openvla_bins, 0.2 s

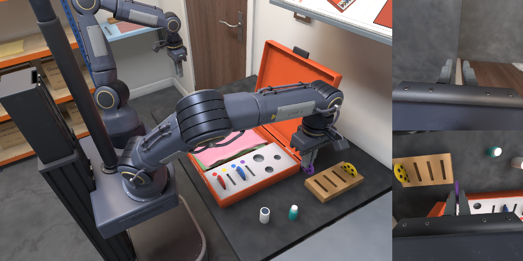R 321 92 778, 11 75 65, -90 36 -26, 5. L -75 -257 1207, 11 75 65, -43 -56 71, 22. Base. Camera 725, -10 -75 -65

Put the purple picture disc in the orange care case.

92 124 138 128 128 128 0 128 128 128 128 128 128 50 128 128 128
